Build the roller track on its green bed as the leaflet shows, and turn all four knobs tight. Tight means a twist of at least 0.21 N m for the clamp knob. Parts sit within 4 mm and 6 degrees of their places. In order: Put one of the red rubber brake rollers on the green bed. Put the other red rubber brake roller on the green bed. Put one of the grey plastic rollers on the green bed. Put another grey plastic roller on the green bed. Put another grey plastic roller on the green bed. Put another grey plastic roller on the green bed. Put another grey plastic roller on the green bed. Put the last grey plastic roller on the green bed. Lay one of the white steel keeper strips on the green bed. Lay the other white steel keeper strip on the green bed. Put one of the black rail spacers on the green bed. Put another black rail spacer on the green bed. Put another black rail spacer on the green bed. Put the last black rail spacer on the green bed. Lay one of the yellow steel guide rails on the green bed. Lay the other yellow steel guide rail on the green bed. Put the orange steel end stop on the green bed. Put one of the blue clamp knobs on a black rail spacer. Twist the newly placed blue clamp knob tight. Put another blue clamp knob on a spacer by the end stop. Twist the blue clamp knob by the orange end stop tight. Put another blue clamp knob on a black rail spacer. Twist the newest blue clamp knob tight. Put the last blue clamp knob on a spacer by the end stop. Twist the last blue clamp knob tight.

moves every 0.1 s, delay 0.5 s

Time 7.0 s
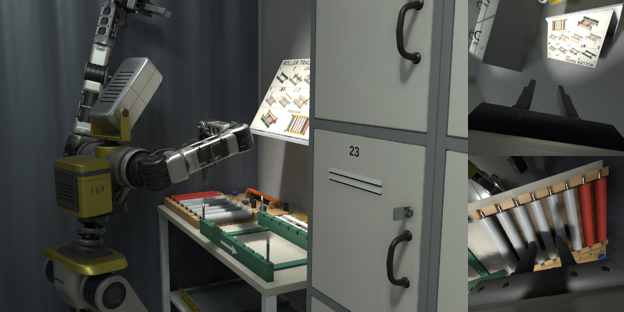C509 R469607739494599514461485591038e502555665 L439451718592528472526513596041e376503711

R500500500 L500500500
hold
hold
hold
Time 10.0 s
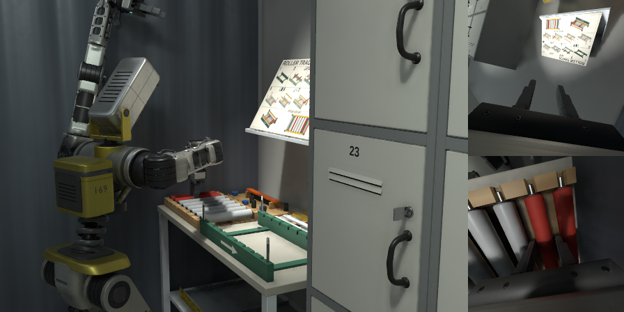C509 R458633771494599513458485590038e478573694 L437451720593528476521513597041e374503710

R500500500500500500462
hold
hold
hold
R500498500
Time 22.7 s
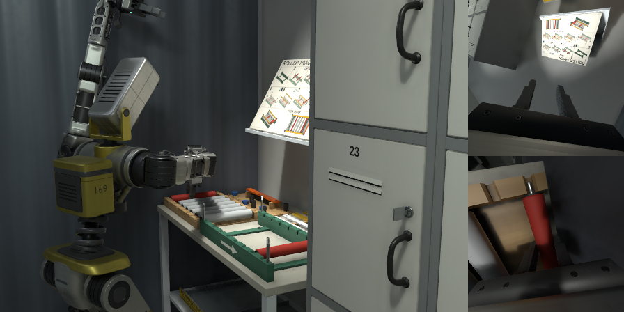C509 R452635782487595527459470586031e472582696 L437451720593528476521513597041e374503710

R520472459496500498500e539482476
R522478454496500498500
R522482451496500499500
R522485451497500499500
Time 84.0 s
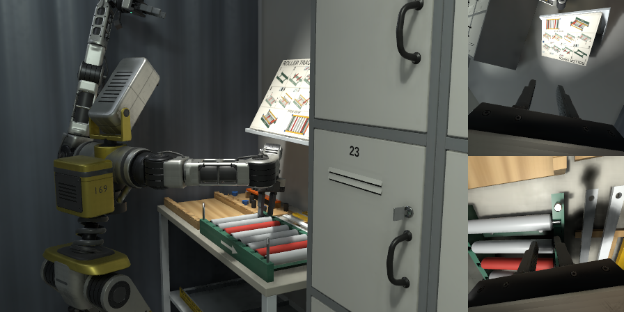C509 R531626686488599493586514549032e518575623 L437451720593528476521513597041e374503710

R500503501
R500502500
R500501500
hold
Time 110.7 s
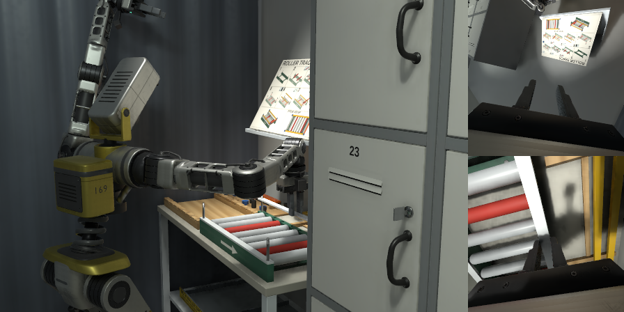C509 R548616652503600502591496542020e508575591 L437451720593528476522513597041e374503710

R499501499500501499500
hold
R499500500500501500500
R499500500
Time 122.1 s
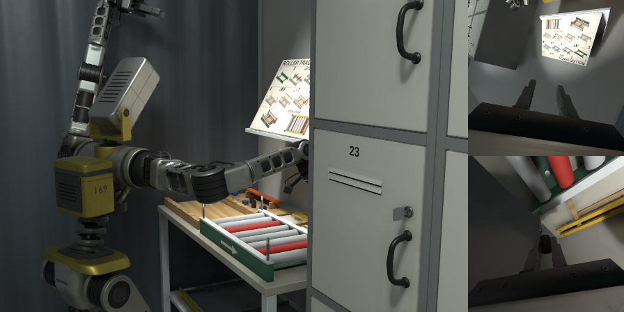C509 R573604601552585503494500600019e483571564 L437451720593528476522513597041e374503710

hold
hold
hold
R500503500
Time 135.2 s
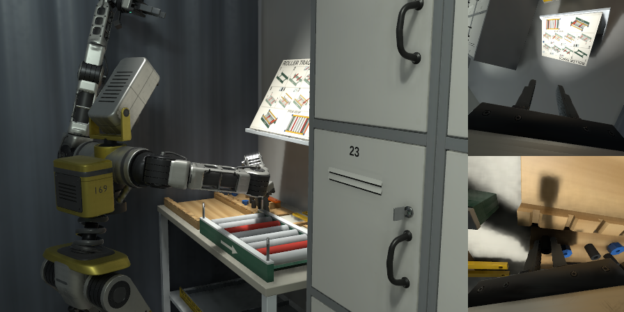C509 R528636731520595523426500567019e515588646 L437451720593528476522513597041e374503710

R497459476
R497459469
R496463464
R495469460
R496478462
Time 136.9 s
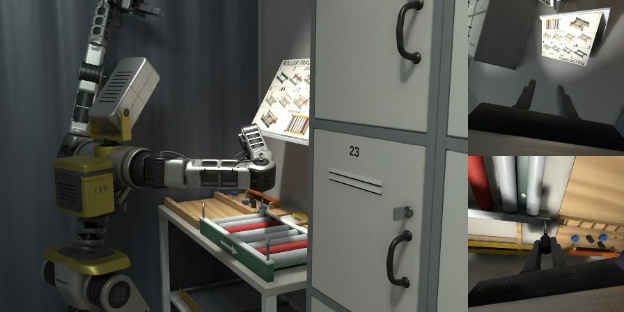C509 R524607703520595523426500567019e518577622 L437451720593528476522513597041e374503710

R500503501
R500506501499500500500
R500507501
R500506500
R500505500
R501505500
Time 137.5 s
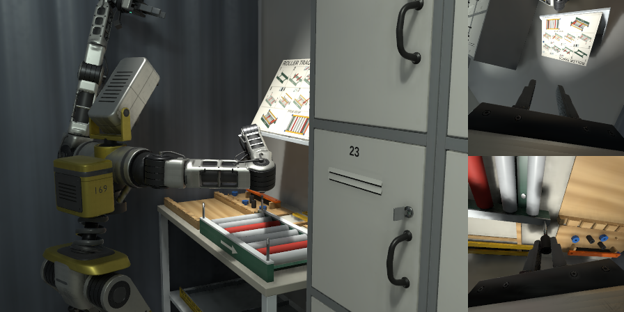C509 R524608703520595523426500567019e518577622 L437451720593528476522513597041e374503710

R502505499
R502505499
R502503499
hold
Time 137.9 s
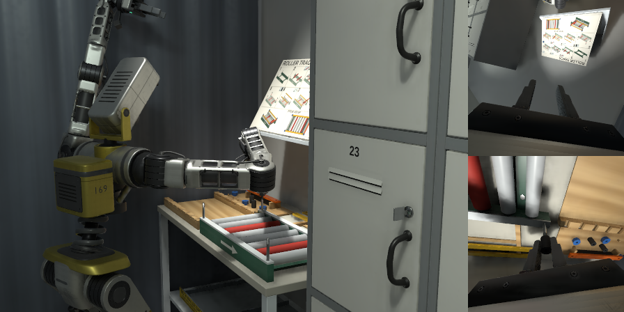C509 R524610703520596522426500567019e518578622 L437451720593528476522513597041e374503710

hold
R500503500
R499504500
R499505500
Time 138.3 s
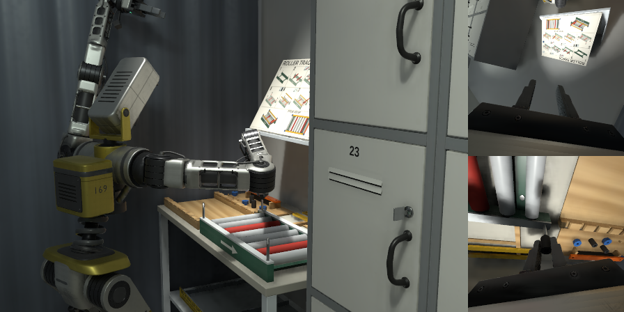C509 R525612703519596522425500567019e518579621 L437451720593528476522513597041e374503710

R499504500
R500503501
hold
R500502501
R499501500
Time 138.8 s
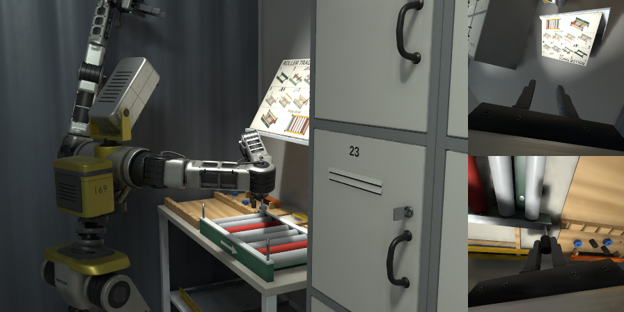C509 R524614703520596522426500567019e518579621 L437451720593528476522513597041e374503710

R499500499
R500500498
R501501499
hold
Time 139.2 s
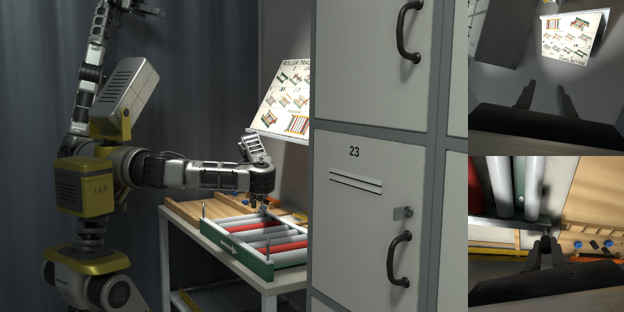C509 R524615703520596522426500567019e518579621 L437451720593528476522513597041e374503710

R500502500
R500504500
hold
hold
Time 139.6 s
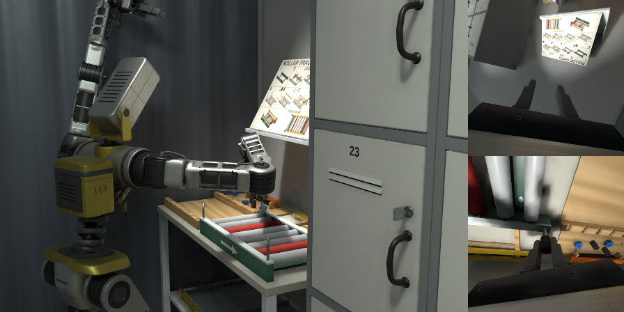C509 R524615703520596522426500567019e518580621 L437451720593528476522513597041e374503710

hold
R500507500
R500514500
R500516500
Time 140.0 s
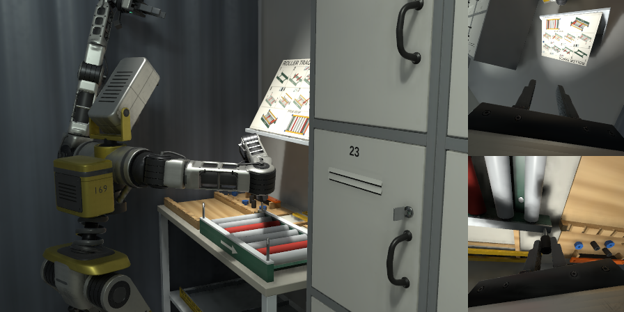C509 R524616703520596522426500567019e518580621 L437451720593528476522513597041e374503710

R500514500
R500510500
R500506500
hold
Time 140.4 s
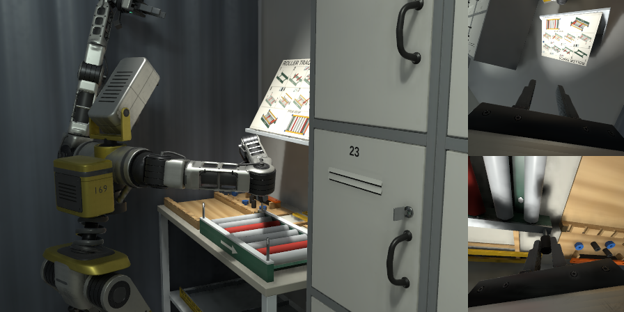C509 R524618703520596522426500567019e518581620 L437451720593528476522513597041e374503710

hold
hold
R500501500500499500513
hold
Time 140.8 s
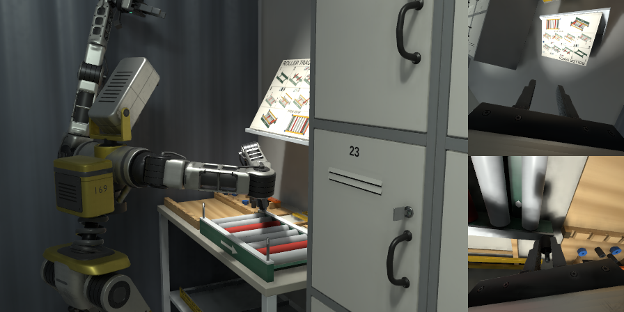C509 R524624703520596522426500567019e517582620 L437451720593528476522513597041e374503710

R500500500500500500500
hold
R500494500
R500484500
R500474500e501488503
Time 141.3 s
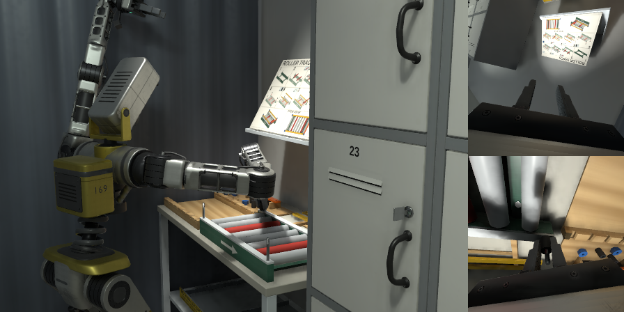C509 R524624703520596522425500566027e517583620 L437451720593528476522513597041e374503710

R500468501
R500467503500500500497
R500468507501500499500
R499473519503500497500
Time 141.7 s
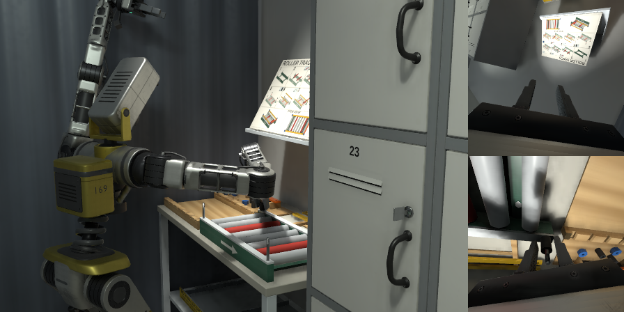C509 R524622703520596522425500566032e518582620 L437451720593528476522513597041e374503710

R498482535506500495500
R497493548508500493500
R496503553508500493500
R496510554507500494500
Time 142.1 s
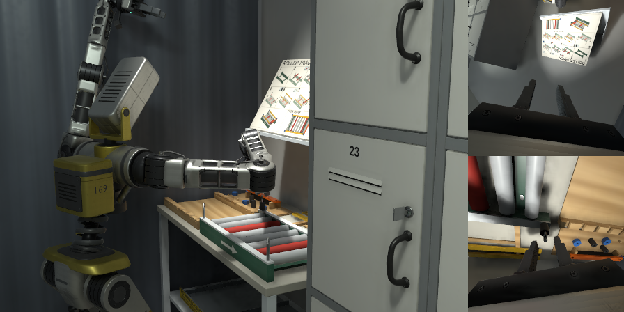C509 R524608704520595522425500566029e518576623 L437451720593528476522513597041e374503709

R496515553505500495500
R495519551504500497500
R494521550503500498500
R494522550503500498500
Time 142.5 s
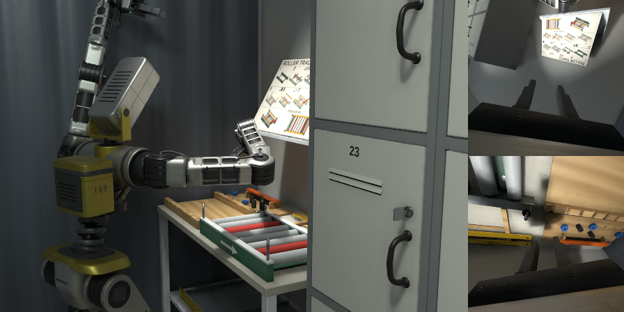C509 R524602720527591531425500566029e518575638 L437451720593528476521513597041e374503709

R494524549
R495524548501500499500
R495524546501500499500
R495521540
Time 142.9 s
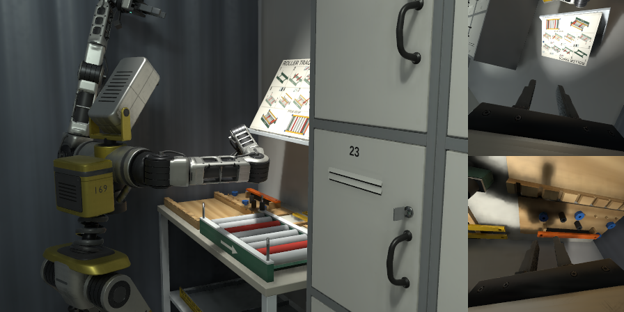C509 R522609743533587537425500567029e513578656 L437451720593528476521513597041e374503709

R496517530
R498512518
R500508508
R501505502
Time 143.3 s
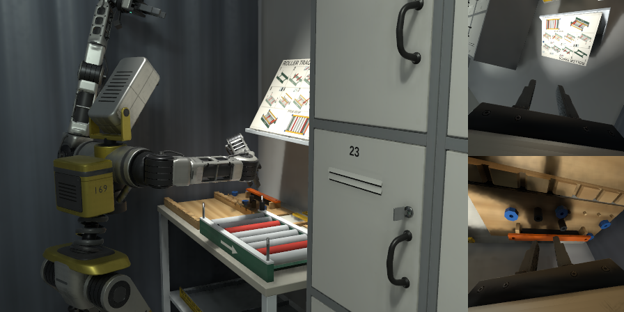C509 R519619765534586538425500567029e502581674 L437451720593528476521513597041e374503709

hold
R500502499
R500501500
hold
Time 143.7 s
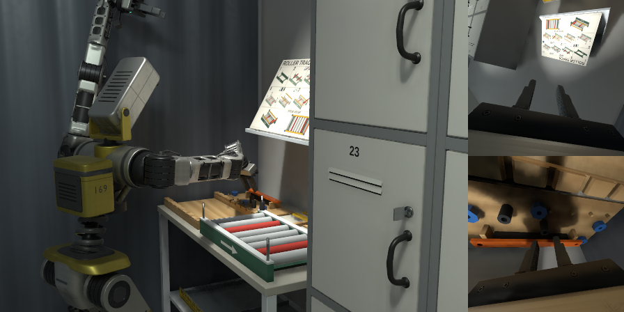C509 R518625775534586538425500567029e494581682 L437451720593528476521513597041e374503709

hold
hold
R501506500
R502512500
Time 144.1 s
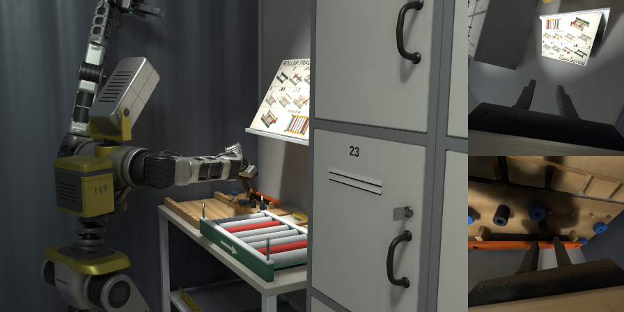C509 R518626776535585539425500567029e493582683 L437451720593528476522513597041e374503709

R501517500
R500517500
R500515500
R500511500
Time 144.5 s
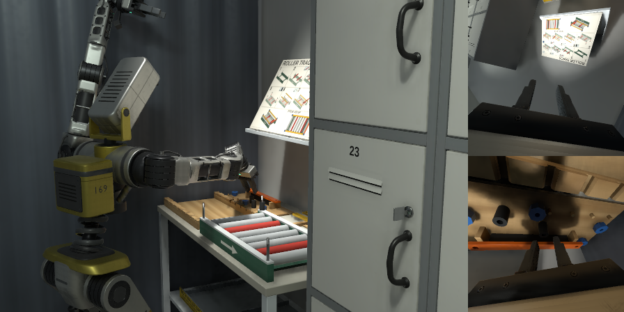C509 R518627776535585539425500567029e493583683 L437451720593528476522513597041e374503709

hold
R500501500
hold
hold
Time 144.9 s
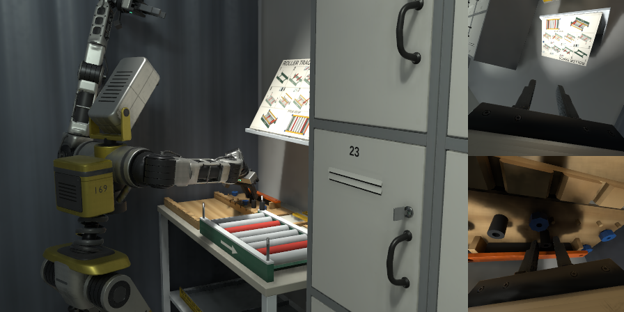C509 R519634776535585539425500567029e493586683 L437451720593528476522513597041e374503709

R500500500500500500471
hold
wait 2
R499495498500503500500
R499485495500509500500
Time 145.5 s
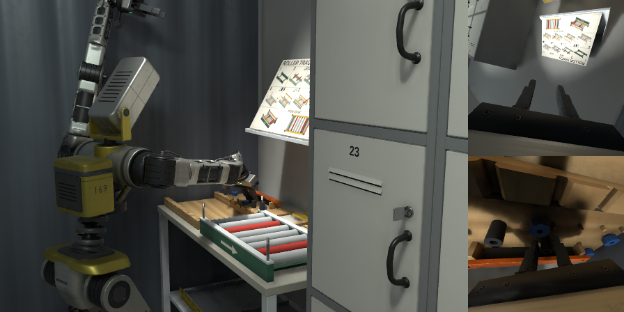C509 R519636776535585539425500567029e492586683 L437451720593528476522513597041e374503709

R498476489500519500500
R496471481500531500500
R494470474500539500500
R492473468500542500500
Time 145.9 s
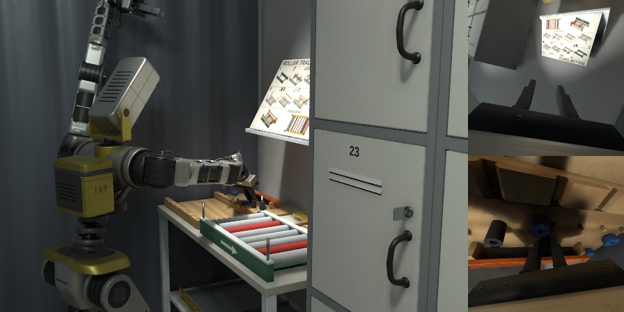C509 R519636776535585539425500567019e492586683 L437451720593528476522513597041e374503709

R490478463499544500500
R487482458499544500500
R485486455499544500500
R484490452499544500500e503490495
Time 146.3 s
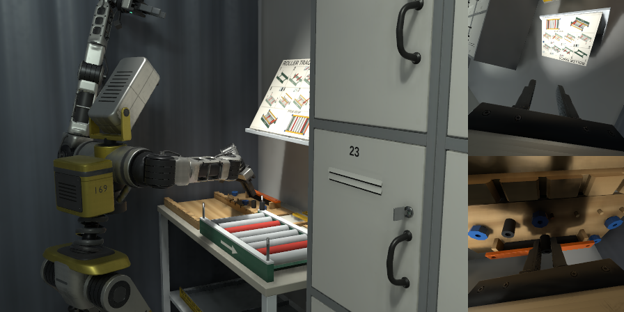C509 R517625770546585525454499589019e492580684 L437451720593528476522513597041e374503709

R482493451500544501500e510475491
R482494451500542501500e513464486
R481495450499542501500e513465483
R480497449499543501500e515470478
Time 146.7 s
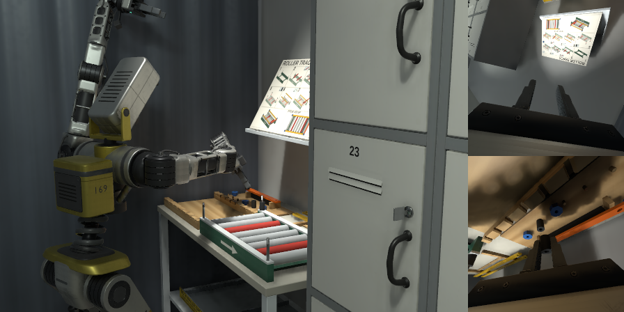C509 R512615753552585492517499599019e490576686 L437451720593528476522513597041e374503709

R478497450500544501500e518474473
R477496451500545502500e518473468
R475495452500545502500e517472464
R473495454500545501500e520480457
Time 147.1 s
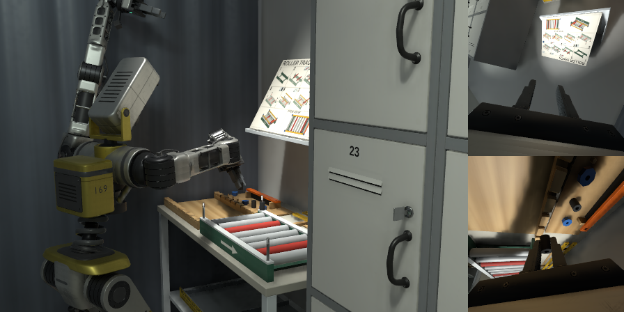C509 R505612735540585466567499574019e494567682 L437451720593528476522513597041e374503710

R472495456500545501500e522489451
R471494457500545502500e521493444
R471494458500544502500e519499439
R471494461500543501500e515504435
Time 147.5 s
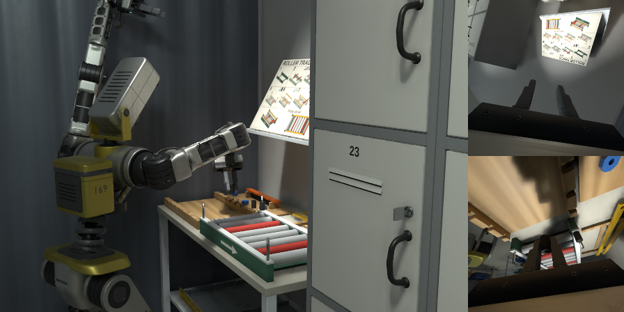C509 R495610711506586449599499510019e503551666 L437451720593528476522513597041e374503710

R474494466500538501500e509505439
R480495474500529501500
R487497484500519501500
R494500493500509501500
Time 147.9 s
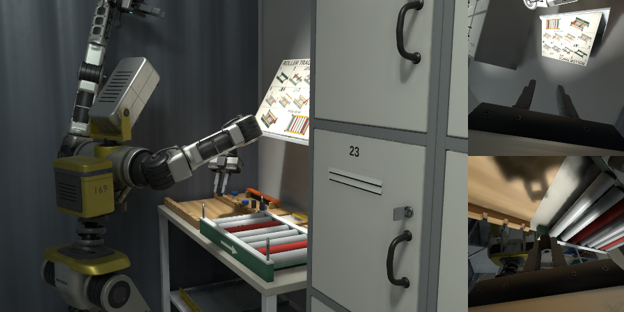C509 R484608694476586454588499453019e509547649 L437451720593528476522513597041e374503710

R499502498
R500502500
R500502501
R500502501500500500500
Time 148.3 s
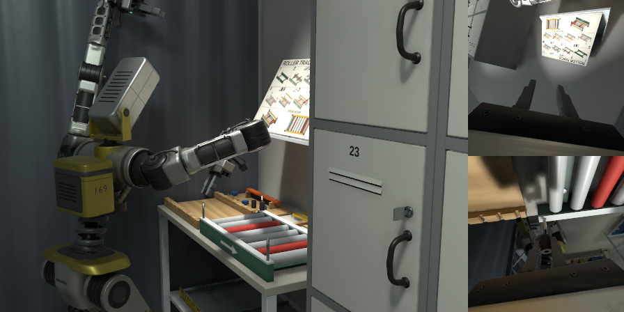C509 R473606679456586474551500414019e514549624 L437451720593528476522513597041e374503710

R500502500
hold
hold
R499503501
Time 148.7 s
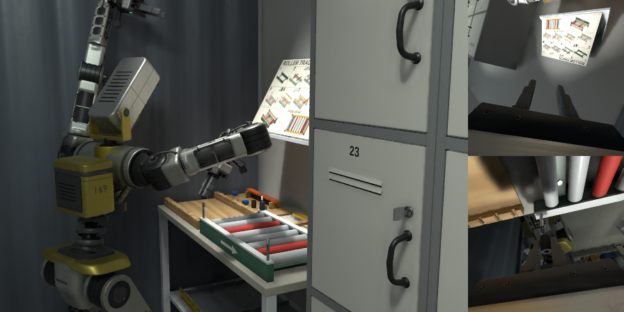C509 R472606677453585478544500410019e514550620 L437451720593528476522513597041e374503709

R498505501
R498506500
R499506500
R500506500
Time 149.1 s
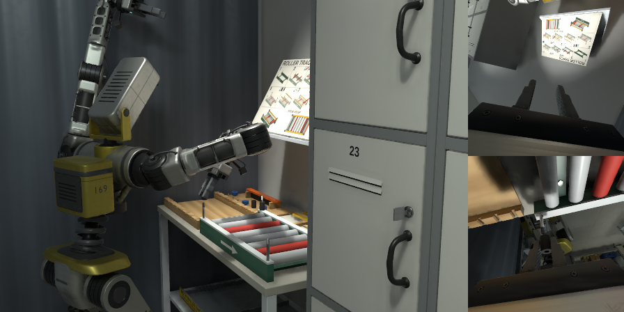C509 R472607677453585477543500410019e514551620 L437451720593528476522513597041e374503709

R500505500
R499505499
R499505498
R499503498
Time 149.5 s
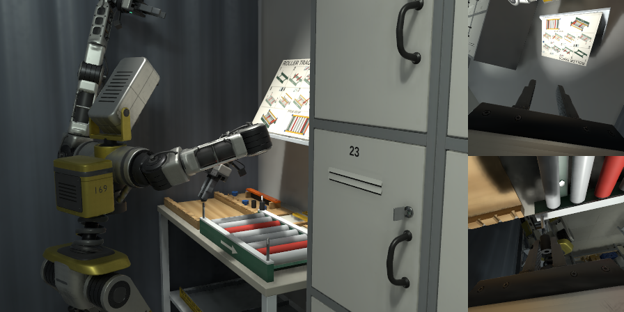C509 R471609678453585477544500410019e514551621 L437451720593528476522513597041e374503709

hold
hold
R500502499
R501504501
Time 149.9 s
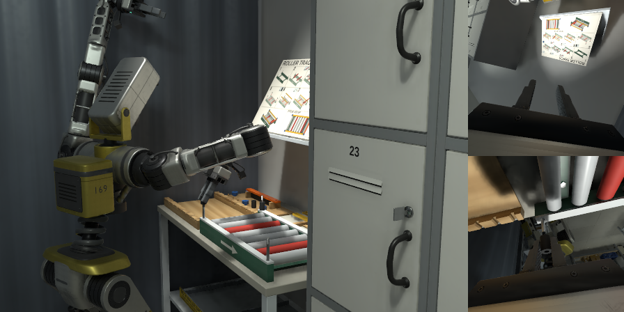C509 R471612678453586478543500410019e514552621 L437451720593528476522513597041e374503709

R501506501
R500505500
R499503500
hold
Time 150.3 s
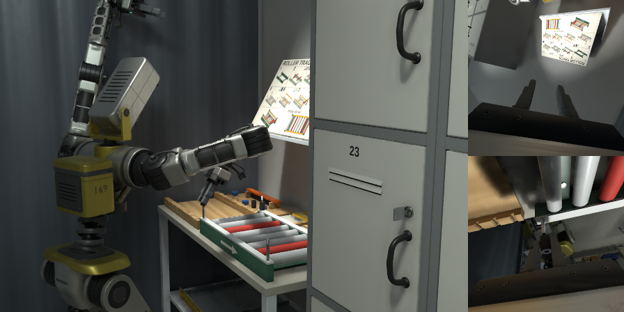C509 R471612678453586478543501410019e514552621 L437451720593528476522513597041e374503709

R501501501
hold
R501500499
hold
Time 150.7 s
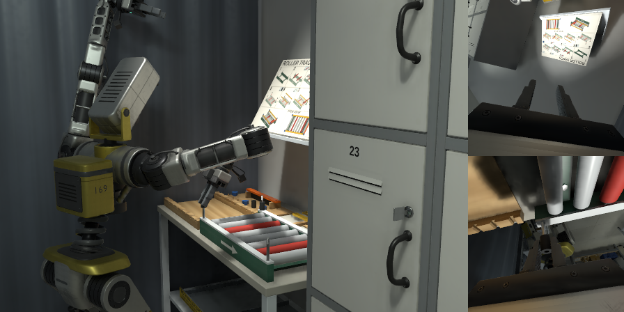C509 R471614678453585477544500410019e515553622 L437451720593528476522513597041e374503709

R500500499
R500501500
R500503500
R500504500
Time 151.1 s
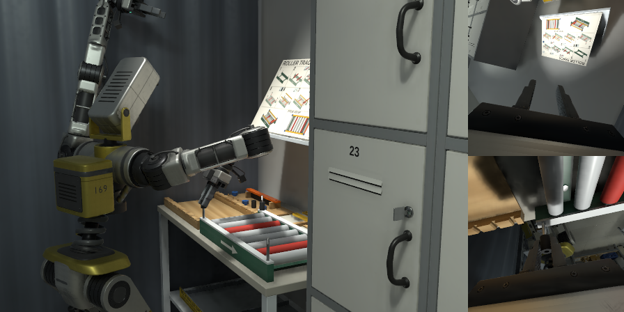C509 R471615678453585477544500410019e515553622 L437451720593528476522513597041e374503709

hold
hold
hold
R500508500
R500515500
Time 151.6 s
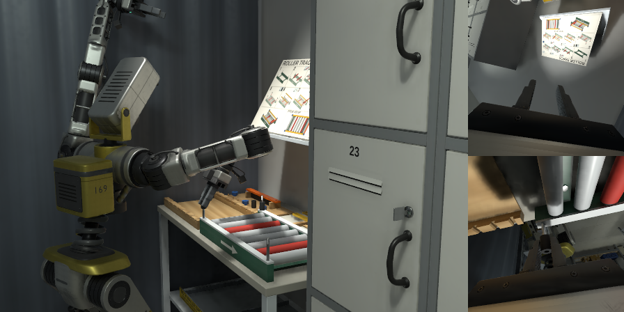C509 R471615678453585478543500410019e515553622 L437451720593528476522513597041e374503709

R500516500
R500513500
R500509500e500500503
R500506500
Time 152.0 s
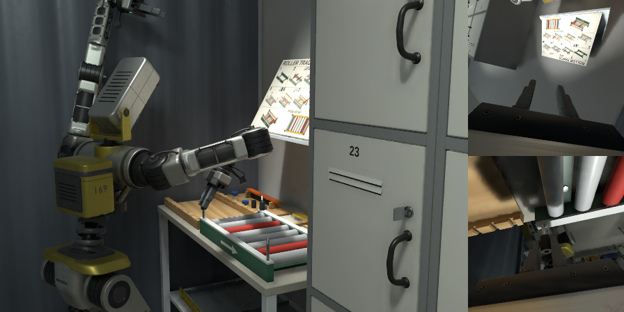C509 R471617678453585478544500410019e515554622 L437451720593528476522513597041e374503709

hold
R500501500
hold
hold
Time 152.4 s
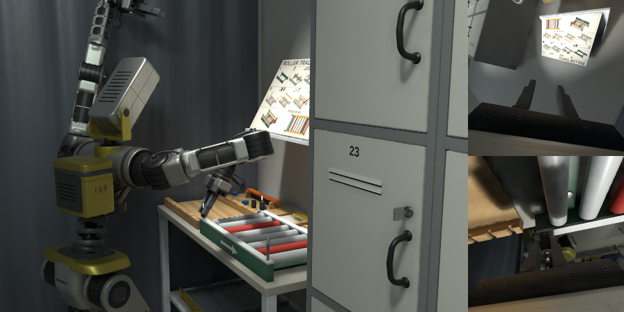C509 R471623678453585477544500410019e516556623 L437451720593528476522513597041e374503709

R500500500500500500513
hold
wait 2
R500495500
R500485500
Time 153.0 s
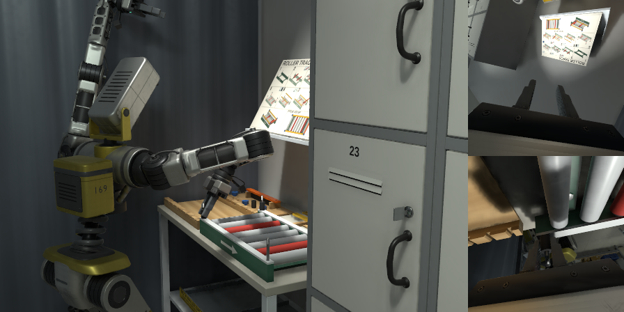C509 R471624678453585477544500410019e516556624 L437451720593528476522513597041e374503709

R500475500
R500468500
R503465501500500499497
R507465503502498496500
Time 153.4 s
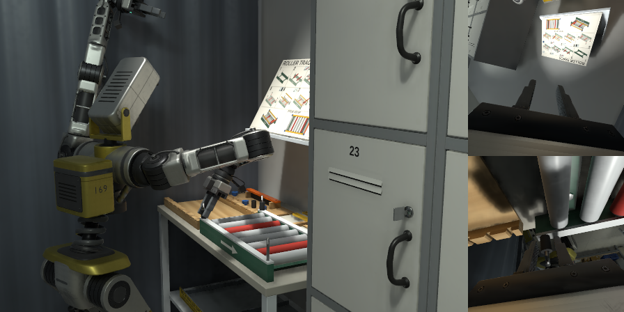C509 R471624678453585477544500410032e516556624 L437451720593528476522513597041e374503709

R513469507504496493500e494484499
R521476513505494490500e494483504
R529487521507493487500e495486511
R534499530508492486500e497491517
